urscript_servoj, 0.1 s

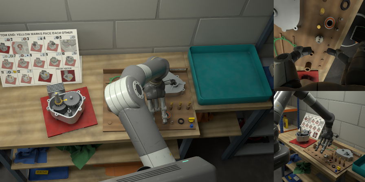R joints -31 49 -49 105 32 58 121, 592 -56 116, -1 0 -100, -100 -3 1, 45, tips 0 -35 158, 30 125 157, 0 33 160, -30 124 157. Torso joints 865. Base. Camera -160 240 1441, 52 -15 -84, -21 -98 4
servoj([-0.5433, 0.8481, -0.8563, 1.8353, 0.5588, 1.0207, 2.1109])
rq_move(180)
set_thumb([0.000, -0.035, 0.158])
set_index([0.030, 0.125, 0.157])
set_middle([0.000, 0.033, 0.160])
set_ring([-0.030, 0.124, 0.157])
set_torso([0.865])
set_base([0.000, 0.000, 0.0000])

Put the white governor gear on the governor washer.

servoj([-0.5111, 0.9162, -0.7978, 1.8373, 0.6601, 0.9347, 2.0868])
rq_move(181)
set_base([0.000, 0.000, -0.0002])
